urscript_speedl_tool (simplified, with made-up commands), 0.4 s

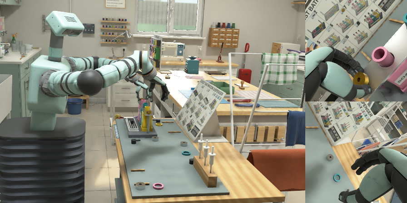R 38 356 1502, 0 100 0, 87 0 50, 45, tips 13 10 104, 20 68 105, 5 68 105. L -37 478 2001, -2 100 0, -100 -2 -8, 23, tips 14 -19 105, 20 -54 105, 5 -55 105. Base. Camera 631, 1 24 97, 100 -5 0

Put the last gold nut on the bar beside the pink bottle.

right: speedl(in_tool([0.000, 0.000, 0.000, 0.00, 0.00, 0.00]), a=5)
right: rq_move(114)
right: set_thumb([0.000, 0.000, 0.000])
right: set_index([0.000, 0.000, 0.000])
right: set_middle([0.000, 0.000, 0.000])
left: speedl(in_tool([0.000, 0.000, 0.000, 0.00, 0.00, 0.00]), a=5)
left: rq_move(87)
left: set_thumb([-0.002, 0.043, -0.002])
left: set_index([0.000, -0.048, 0.000])
left: set_middle([0.000, -0.040, 0.000])
set_base([0.000, 0.000, 0.000])
